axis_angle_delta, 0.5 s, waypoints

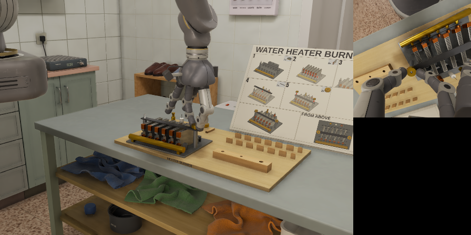R 554 -88 97, 0 0 -100, 15 99 0, 20, tips 0 -24 176, 30 117 163, 0 19 178, -30 119 162. Base. Camera -45 -833 389, 56 78 -28, 81 -58 1

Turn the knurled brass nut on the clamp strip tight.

position: 0.1 0.0 0.0; rotation: 0.00 0.00 -1.00 61.9; gripper: 0.5; thumb: 0.0 0.4 -0.1; index: 0.0 -0.2 0.1; middle: 0.0 -0.4 -0.1; ring: 0.0 -0.5 0.4
base: 0.0 0.0 0.0
